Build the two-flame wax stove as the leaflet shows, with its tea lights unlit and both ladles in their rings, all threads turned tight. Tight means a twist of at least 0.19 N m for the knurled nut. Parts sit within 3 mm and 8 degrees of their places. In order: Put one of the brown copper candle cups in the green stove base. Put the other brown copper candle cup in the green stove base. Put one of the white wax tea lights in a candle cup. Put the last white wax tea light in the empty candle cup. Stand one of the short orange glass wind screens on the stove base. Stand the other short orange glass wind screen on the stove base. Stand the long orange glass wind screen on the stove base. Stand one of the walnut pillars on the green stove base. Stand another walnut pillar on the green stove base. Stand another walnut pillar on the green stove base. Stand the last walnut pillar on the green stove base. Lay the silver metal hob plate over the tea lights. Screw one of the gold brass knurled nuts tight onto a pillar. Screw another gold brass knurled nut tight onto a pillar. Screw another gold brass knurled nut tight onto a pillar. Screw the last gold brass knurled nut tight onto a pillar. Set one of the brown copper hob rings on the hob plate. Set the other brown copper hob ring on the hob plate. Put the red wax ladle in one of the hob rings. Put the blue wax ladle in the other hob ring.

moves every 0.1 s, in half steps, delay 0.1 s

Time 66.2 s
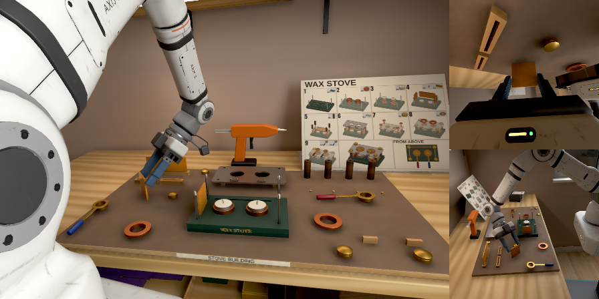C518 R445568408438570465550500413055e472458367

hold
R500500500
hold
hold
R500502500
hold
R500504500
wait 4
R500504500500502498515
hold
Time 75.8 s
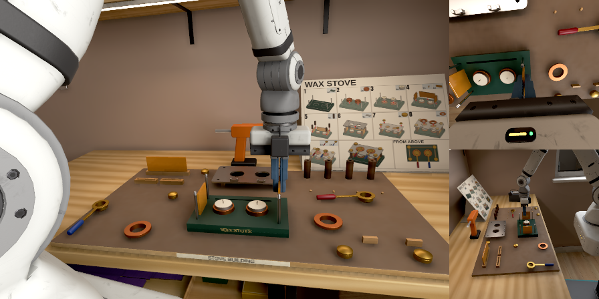C518 R526563376499600500598501482003e494430330

R500510502
R500506500
R500504500
R500506500
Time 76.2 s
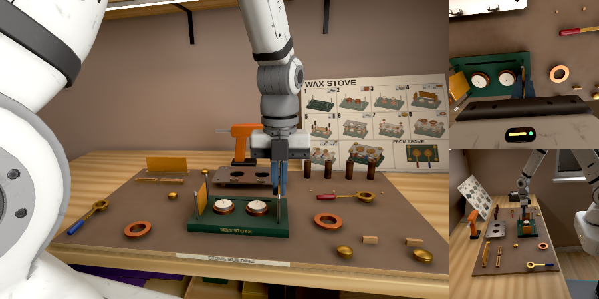C518 R526565376499600500598501482003e494431331

R500508500
R498508500
R498508500
R500508500
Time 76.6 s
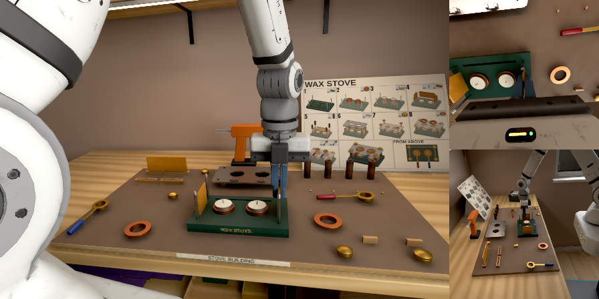C518 R525567376499600500598501482003e495432332

R500506500
hold
hold
R500500500500500500511
hold
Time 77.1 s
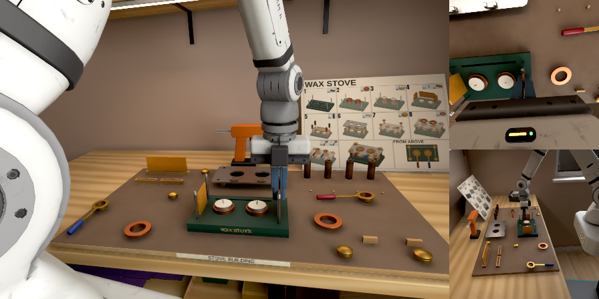C518 R526568376499600500598501482003e495432333

hold
hold
R500488498
R500470498
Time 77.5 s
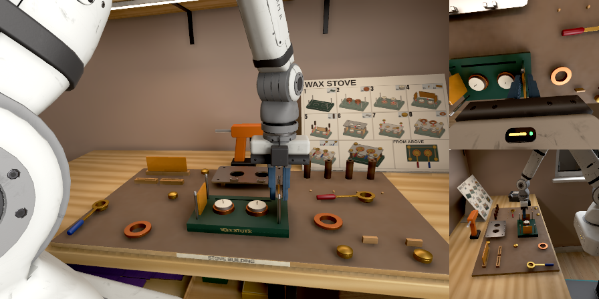C518 R526567376499600500598501482014e495432332

R498448500500502500500
R494428504500504500500
R479428519500512500506
R455448541500526500500
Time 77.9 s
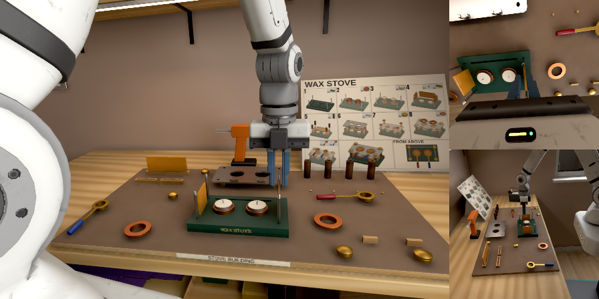C518 R525555377499600501598501479014e489426326

R436472560498538500500
R426490569498544500500
R424498569500546500500
R424500569502548500500
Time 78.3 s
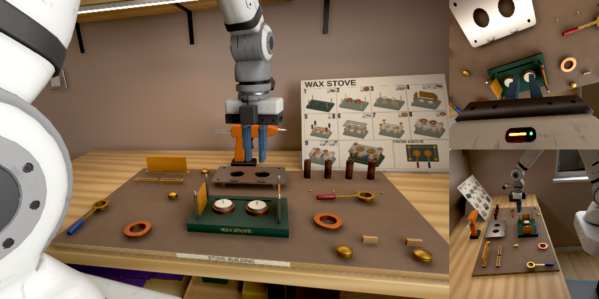C518 R512550388500600499590500456020e483426329

R424500569502548502500
R423500571500548502500
R425500571500546500500
R425500571502546500500
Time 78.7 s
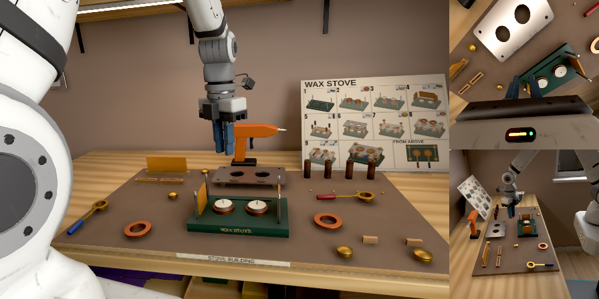C518 R496549404500600500568500427020e476429337

R425500571502548502500
R424500569500548502500
R424500569500546500500
R422500569502546500500
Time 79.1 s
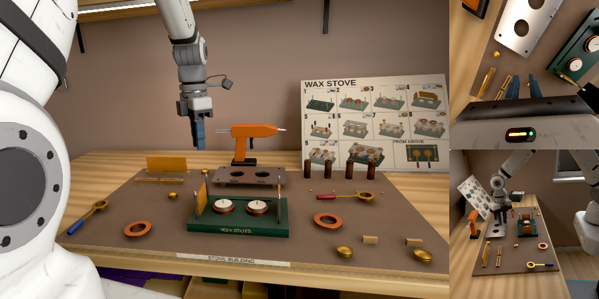C518 R479550419500600500539500408020e469434346

R422498569502548502500
R425498571502548502500
R428508567500544500500
R434524561500540500500
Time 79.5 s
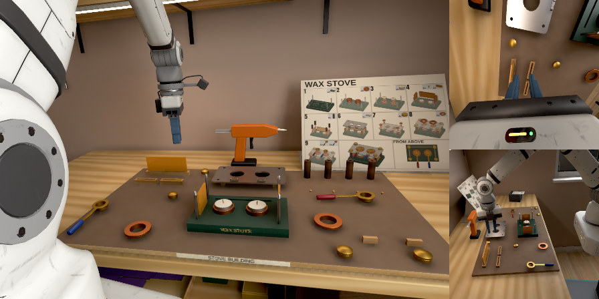C518 R462549434499600500504500400020e461442355

R451536545502530500500
R476542524502516502500
R494532506
R500516500
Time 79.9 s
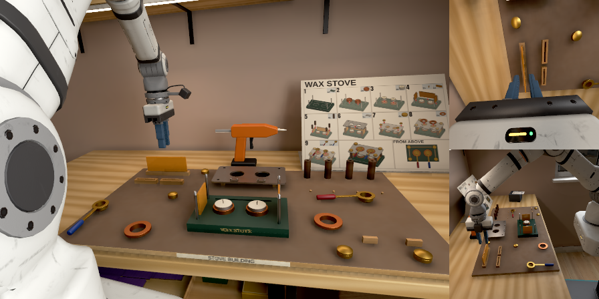C518 R451556444500600500482500402020e456452363

R500504498500500500500
hold
hold
hold
R500514500
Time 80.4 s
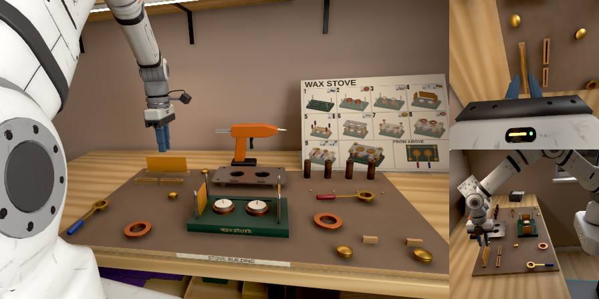C518 R451559444499600500482500402020e456453364

R498528498
R498536498
R500534500
R500532500
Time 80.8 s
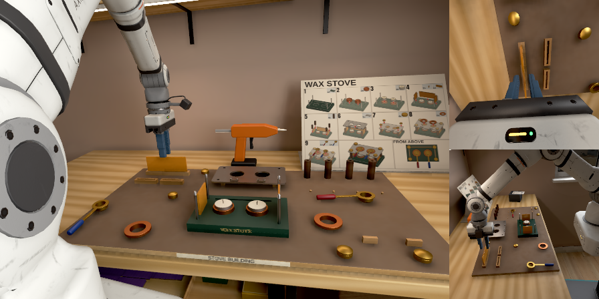C518 R451565444499600500482500402020e456456366

R500526500500502500480
R500516500
R500506500
hold
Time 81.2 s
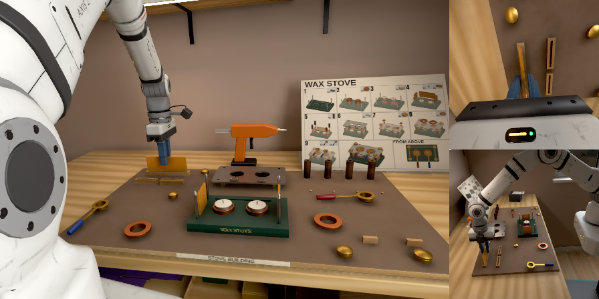C518 R451569444499600500481500402007e456458368

hold
hold
hold
R500480498
R500456498
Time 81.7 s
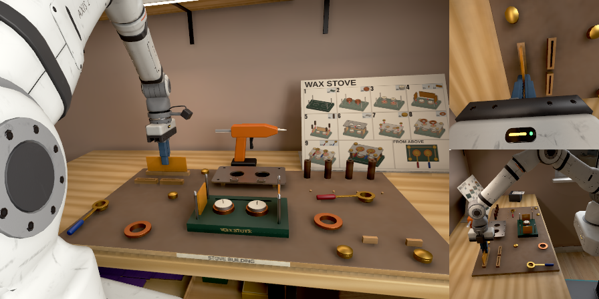C518 R451570444499600500481500402003e456458368

R500426498
R502406498
R502396498
R504396496
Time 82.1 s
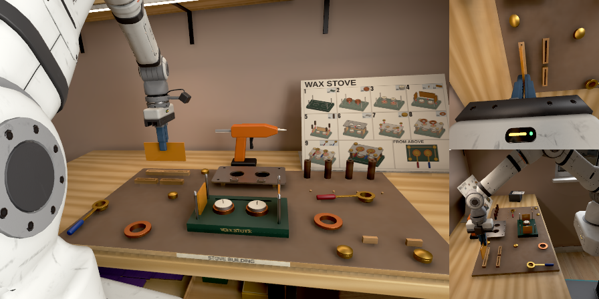C518 R451552444499600500481500402003e456448361

R508396493
R515400485
R534428464
R554462444
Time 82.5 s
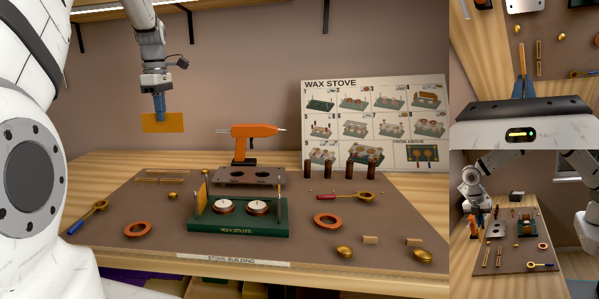C518 R453533442499600500481500402003e457442355

R570486431
R573496427
R573498423
R575498423500498498500
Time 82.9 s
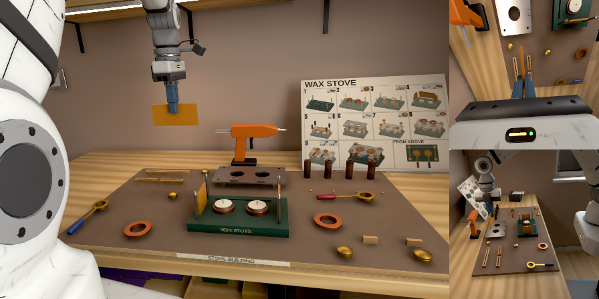C518 R469528426499600500481500402003e465429340

R575500425
R573500425
R573500425
R573498425
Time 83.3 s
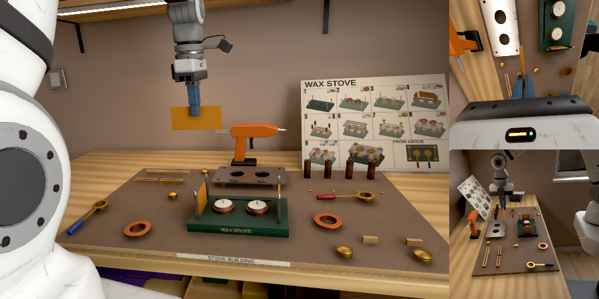C518 R485528410499600501482500402003e470423328

R573498425
R571504427
R562526438
R547552453
